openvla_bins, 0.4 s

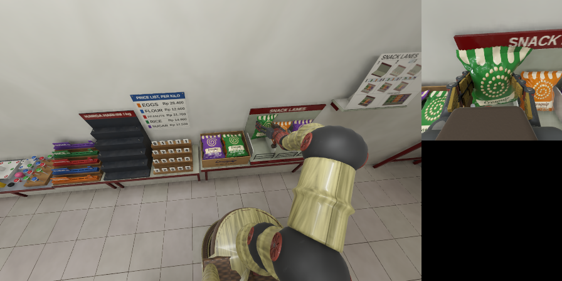R 363 -110 956, -10 -44 89, 99 -7 7, 83. Base. Head -6 53. Camera 1789, 0 -60 -80

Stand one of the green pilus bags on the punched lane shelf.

131 128 140 136 128 128 158 128 128 128 128 128
